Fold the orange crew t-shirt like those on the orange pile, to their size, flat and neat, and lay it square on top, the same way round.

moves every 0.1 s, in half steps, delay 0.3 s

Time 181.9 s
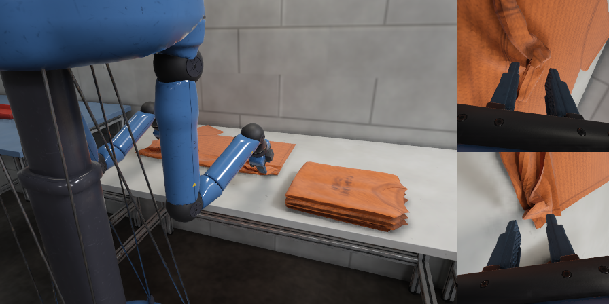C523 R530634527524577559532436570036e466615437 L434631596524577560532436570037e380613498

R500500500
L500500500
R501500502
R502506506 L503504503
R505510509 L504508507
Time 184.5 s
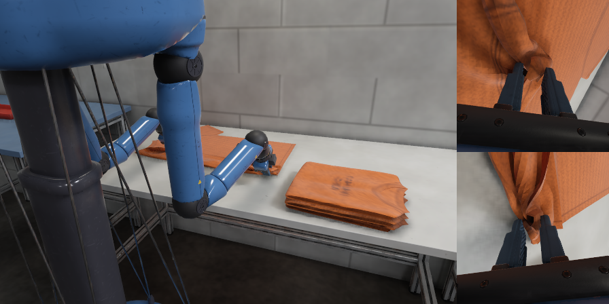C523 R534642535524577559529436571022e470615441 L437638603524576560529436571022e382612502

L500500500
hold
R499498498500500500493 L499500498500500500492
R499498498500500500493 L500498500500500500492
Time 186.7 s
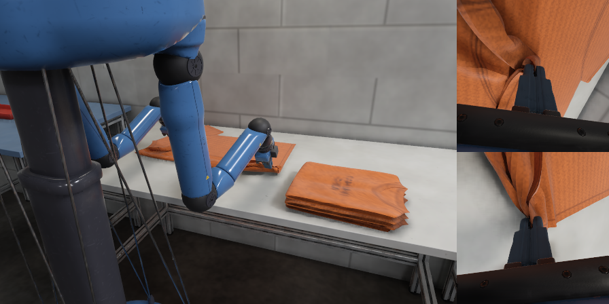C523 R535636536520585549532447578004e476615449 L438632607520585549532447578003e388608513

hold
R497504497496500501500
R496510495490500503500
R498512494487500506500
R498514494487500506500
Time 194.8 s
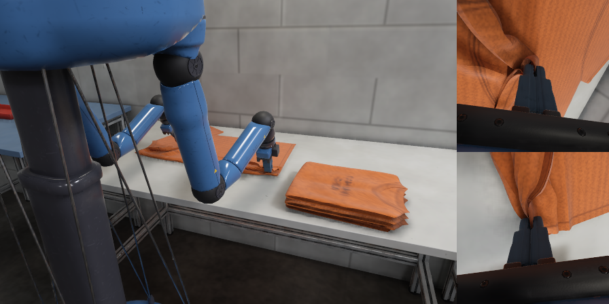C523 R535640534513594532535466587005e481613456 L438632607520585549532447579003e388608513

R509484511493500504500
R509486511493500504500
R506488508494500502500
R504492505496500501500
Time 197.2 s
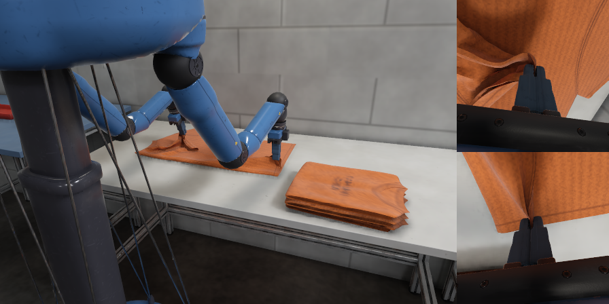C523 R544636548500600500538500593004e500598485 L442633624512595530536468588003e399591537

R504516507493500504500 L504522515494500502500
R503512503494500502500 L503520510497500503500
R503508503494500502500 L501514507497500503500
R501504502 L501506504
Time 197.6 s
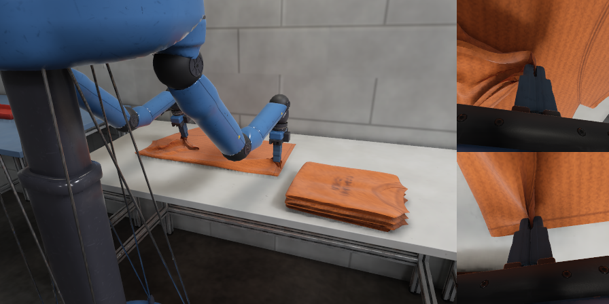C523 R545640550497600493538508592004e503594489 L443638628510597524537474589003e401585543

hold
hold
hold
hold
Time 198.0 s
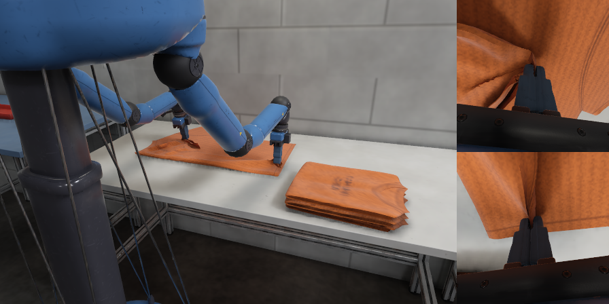C523 R545641551496599490538511592004e503593491 L443640629509597523537476590003e402583545

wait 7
R500500500500500500511 L500500500500500500513
R500502500500500500520 L500502500500500500522
R501504504 L503502503
R504504507500500500526 L505500509500500500520
R505502512502500499500 L505498512502500499500
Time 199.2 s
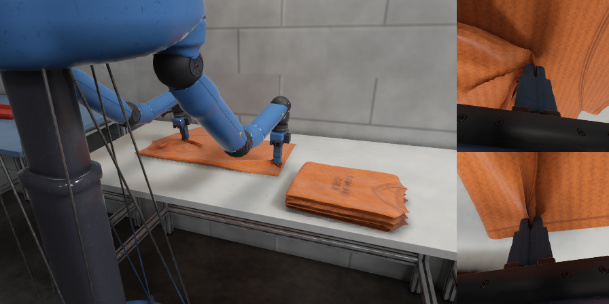C523 R545641551496599490538510592004e503593491 L443640629509597523537476590003e402583545

R505500512503500497500 L505496512503500497500
R505500512504500499500 L503498510506500498500
R505500512506500498500 L503498510507500496500
R506500516506500498500 L507498515510500497500
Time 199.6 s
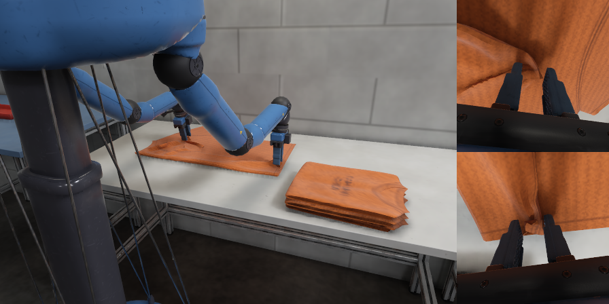C523 R546642553496600491538510592030e504592492 L444641631509597523537475589030e403581546

R508500522507500496500 L510498521512500495500
R509500524509500495500 L509500524513500494500
R511500525510500497500 L508498525513498494500
R511498525510500497500 L508496522512500495500
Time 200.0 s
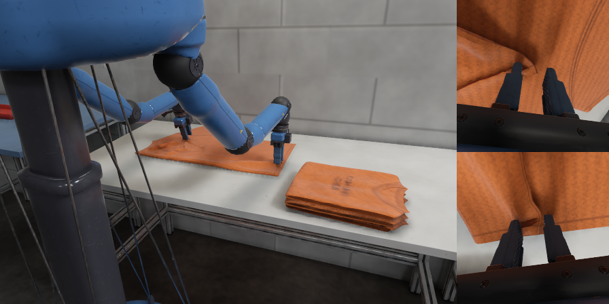C523 R548642556498600495538505592030e505591493 L446640634512595530536468588030e403581546

R509496524512500495500 L508492519512500495500
R507490520515500493500 L506484513510500497500
R506480516518500493500 L504474507506500498500
R502466506518500493500 L499462498
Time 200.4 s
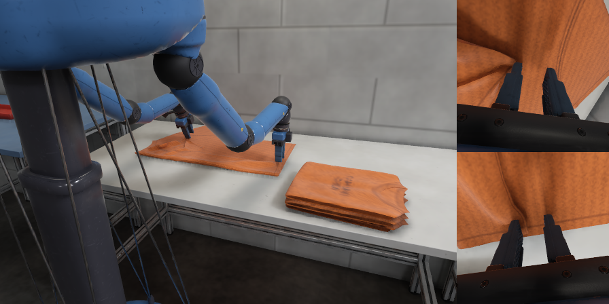C523 R550642562501600503538497593030e505590494 L448640640515591538535459584030e403581546

R500454497519500492500 L494450487
R494448484521500490500 L488446473
R490446472521500490500 L486444465498500501500
R485444463522500492500 L485444460494500502500
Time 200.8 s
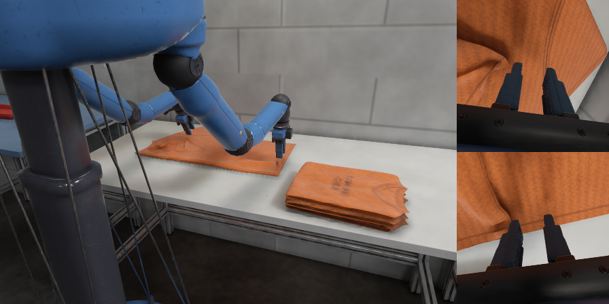C523 R551636565507599516537483591030e503594489 L448633641517589542534455583030e402583544

R483446462520500493500 L484446459494500502500
R486460468513500494500 L487458466496500501500
R491474476507500496500 L491476476494500502500
R495488488504498499500 L497488490
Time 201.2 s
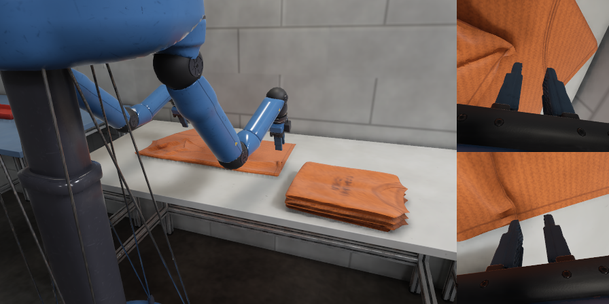C523 R548624558513594532535465587030e497602479 L445620633516590540534457584030e400588540

hold
L500500500
hold
hold
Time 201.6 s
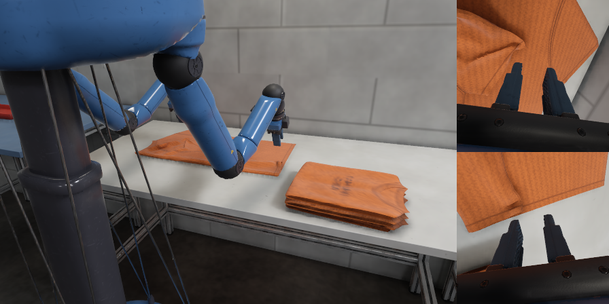C523 R547619554515591538534459585030e496604476 L443616629515591538534460585030e400589540

R496502498 L492500494
R492504496498502501500 L484504487
R488508495496502501500 L476506481498500501500
R485512492496500501500 L469508476496500501500
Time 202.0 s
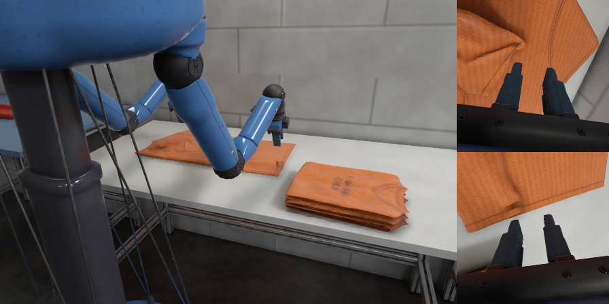C523 R547619554515591538534459585030e496604476 L443616628515592537534460585030e399589539

R482514491496500501500 L466510471496500501500
R482514491496500501500 L463514468496500501500
R482514491497500503500 L462516467494500502500
R482516491495500504500 L463518468
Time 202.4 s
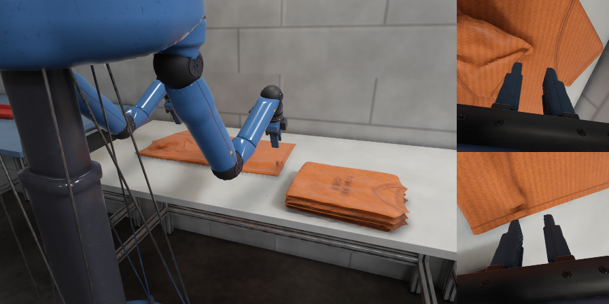C523 R544622553515592535535462586030e494605475 L437617624514592536535462586030e396594535

R484518493494500502500 L464518470497500503500
R484518493496500501500 L464518470495500504500
R485518492496500501500 L467520470494500502500
R485518492496500501500 L467522470496500501500
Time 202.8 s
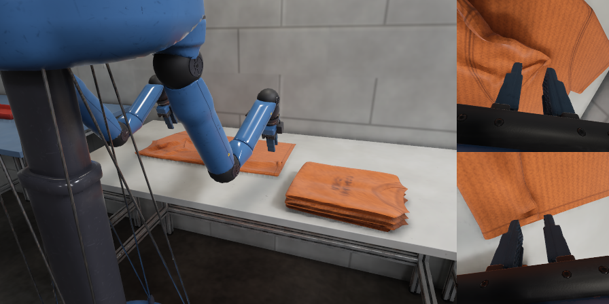C523 R540625551513594532535465587030e492607473 L429621617513593533535464587030e391599530

R486518493497500503500 L467522470496500501500
R486520493497500503500 L469524469496500501500
R486520493 L470526470497500503500
R488520495496500501500 L470528470497500503500
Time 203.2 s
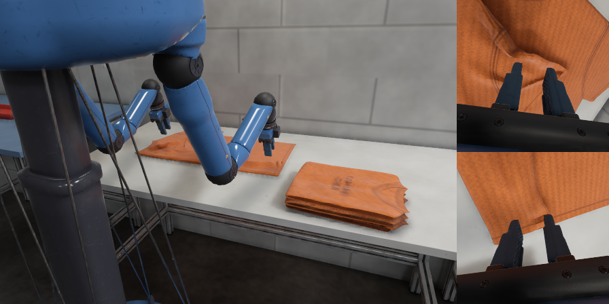C523 R537629549512595529536469588030e490608471 L422626610512595530536468588030e387603524

R488520495 L473530471496500501500
R489522493498500501500 L474532472496500501500
R491520495498500501500 L475530474497500503500
R492518496496500501500 L478526477497500503500
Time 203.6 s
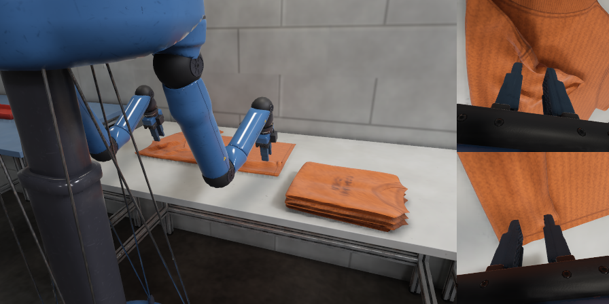C523 R534634548511596526536471589030e488609470 L415632603511596527536471589030e383607517

R493514495 L483522483
R496512495 L488518486497500500500
R497514497 L494516492
R499516498 L497518497
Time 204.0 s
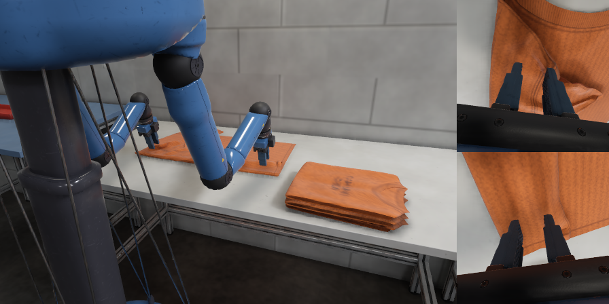C523 R532638547510596524536474589030e486609468 L410638598510596525536473589030e380610512

R499516498 L499518498
R500514500 L500514500
R500510500 L500510500
R500508500 L500508500
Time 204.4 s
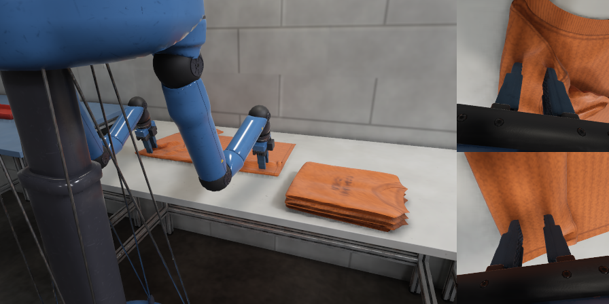C523 R531642546510597524536474589030e486610467 L409642596510597524536474589030e379610510

hold
R500504500 L500506500
hold
hold
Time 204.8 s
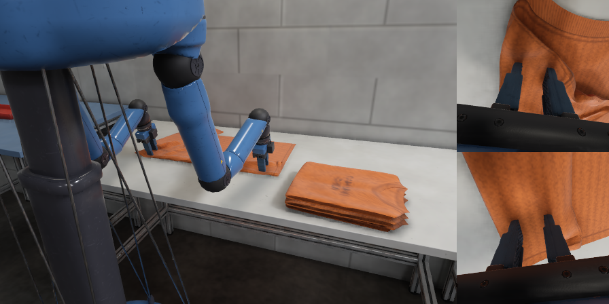C523 R531644546510596524536474589030e485610467 L409644596510597524536474589030e379610510

R499504496 L499504496
R495504491 L497504490
R493504485 L496504485
R492504481 L492504481
R492504478 L489504478
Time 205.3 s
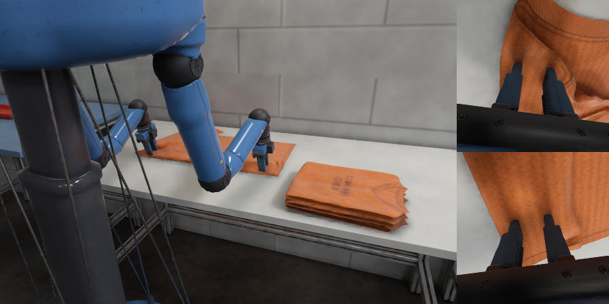C523 R531644546510596524536474589030e485610466 L408644596510597524536474589029e379611509

R491504476 L491504476
R491504476 L491504476
R491504476 L491504476
R491504476 L491504476
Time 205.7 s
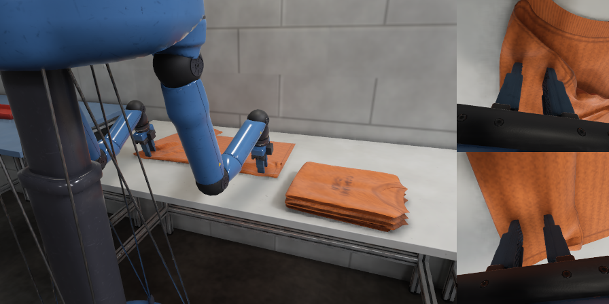C523 R529644542510596524536473589030e483612462 L407644592510597524536474589029e377612505

R491502476 L491504476
R491504476 L489504478
R491504476 L489504478
R491504476498500501500 L489504478
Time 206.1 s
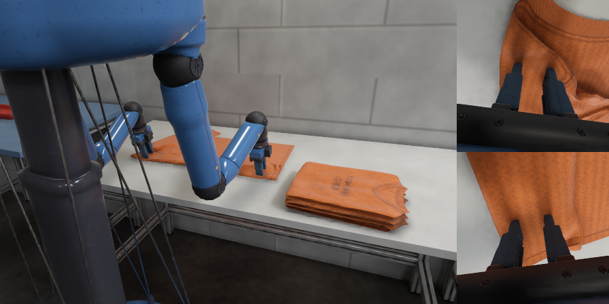C523 R527644537510596525536473589030e481613458 L405644587510597524536474589029e376613500

R490504479 L490504479
R494504484 L494504484
R495504488 L495504488
R496504493
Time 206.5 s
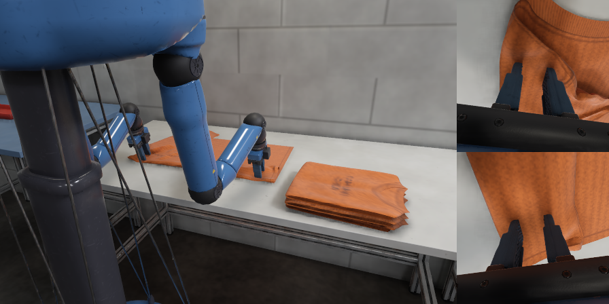C523 R525644532510597524536474589030e478614454 L403644582510597524536474589029e374614496

hold
hold
hold
R498504494 L496504493
